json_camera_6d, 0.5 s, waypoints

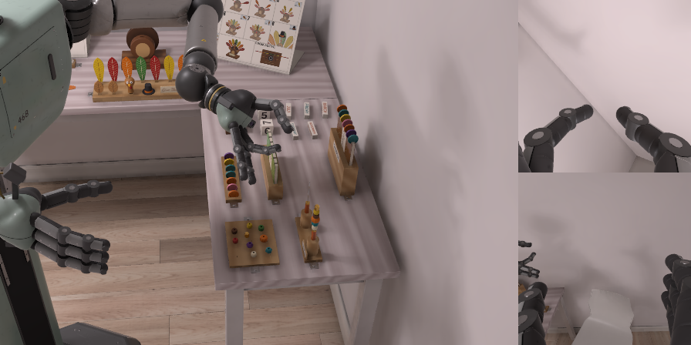R -234 70 966, 97 7 23, 14 63 -77, 126, tips 0 -75 145, 23 74 147, 0 74 147, -23 74 147. L 40 -70 1288, 76 50 -41, 54 -84 -4, 25, tips 0 22 145, 23 -102 129, 0 -20 146, -23 -102 130. Base. Camera 1334, 3 -76 -64
{"right": {"position": [-0.234, 0.070, 0.966], "rotation": [0.201, -0.776, -0.598, 0.137, 0.627, -0.767], "gripper": 0.126, "thumb": [0.000, -0.075, 0.145], "index": [0.023, 0.074, 0.147], "middle": [0.000, 0.074, 0.147], "ring": [-0.023, 0.074, 0.147]}, "left": {"position": [0.040, -0.070, 1.288], "rotation": [0.365, 0.184, 0.913, 0.535, -0.844, -0.044], "gripper": 0.025, "thumb": [0.000, 0.022, 0.145], "index": [0.023, -0.102, 0.129], "middle": [0.000, -0.020, 0.146], "ring": [-0.023, -0.102, 0.130]}, "base": [0.000, 0.000, 0.000]}

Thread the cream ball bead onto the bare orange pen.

{"right": {"position": [-0.234, 0.070, 0.966], "rotation": [0.200, -0.777, -0.597, 0.137, 0.626, -0.768], "gripper": 0.126, "thumb": [0.000, -0.075, 0.145], "index": [0.023, 0.074, 0.147], "middle": [0.000, 0.074, 0.147], "ring": [-0.023, 0.074, 0.147]}, "left": {"position": [0.045, -0.061, 1.365], "rotation": [-0.135, 0.471, 0.872, 0.475, -0.741, 0.474], "gripper": 0.025, "thumb": [0.000, 0.022, 0.145], "index": [0.023, -0.102, 0.129], "middle": [0.000, -0.021, 0.146], "ring": [-0.023, -0.103, 0.129]}, "base": [0.000, 0.000, 0.000]}
